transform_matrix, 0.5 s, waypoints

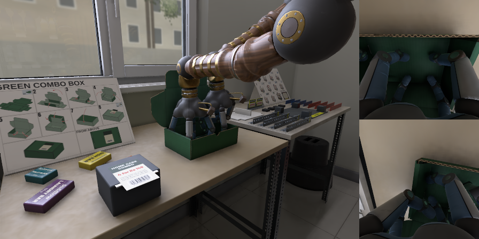R 584 -52 805, -1 -18 -98, 60 78 -15, 0, tips 0 35 122, 36 0 179, 0 53 179, -32 -2 180. L 598 102 783, 0 -7 -100, -69 72 -5, 77, tips 0 48 179, 48 0 179, 0 -49 179, -48 0 179. Base. Camera 57 583 1067, 76 -59 -26, -62 -79 -1
right matrix: -0.797 0.604 -0.009 0.584 0.595 0.783 -0.181 -0.052 -0.103 -0.150 -0.983 0.805; gripper: 0.000; thumb: 0.000 0.035 0.122; index: 0.036 0.000 0.179; middle: 0.000 0.053 0.179; ring: -0.032 -0.002 0.180
left matrix: -0.724 -0.690 0.002 0.598 -0.688 0.722 -0.066 0.102 0.044 -0.049 -0.998 0.783; gripper: 0.077; thumb: 0.000 0.048 0.179; index: 0.048 0.000 0.179; middle: 0.000 -0.049 0.179; ring: -0.048 0.000 0.179
base: 0.000 0.000 0.000

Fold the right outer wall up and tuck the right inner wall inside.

right matrix: -0.958 0.286 -0.007 0.586 0.280 0.933 -0.226 -0.064 -0.058 -0.219 -0.974 0.801; index: 0.028 0.000 0.176; middle: 0.000 0.054 0.179; ring: -0.022 0.007 0.175
left matrix: -0.729 -0.685 -0.002 0.595 -0.679 0.723 -0.125 0.101 0.087 -0.089 -0.992 0.765; thumb: 0.000 0.048 0.180; ring: -0.063 -0.003 0.182
